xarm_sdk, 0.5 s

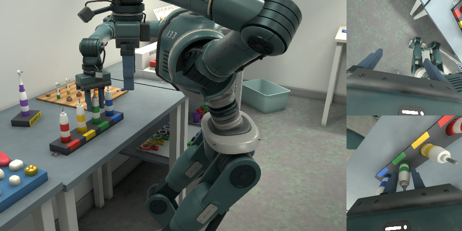R 377 -89 889, 0 0 -100, 84 55 0, 36. L 233 345 1138, 0 0 -100, 0 -100 0, 110. Base. Camera 199 1117 1381, -7 -91 -40, -100 8 1
right.set_servo_cartesian([376.8, -89.3, 889.5, 179.9, 0.2, 123.3])
right.set_gripper_position(277)
left.set_servo_cartesian([233.4, 345.2, 1138.0, -180.0, 0.0, 0.0])
left.set_gripper_position(850)
base.move(0.0, 0.0, 0.0)

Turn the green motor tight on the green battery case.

right.set_servo_cartesian([377.0, -89.4, 889.8, 179.8, 0.2, 188.3])
base.move(-0.1, -0.1, 0.0)
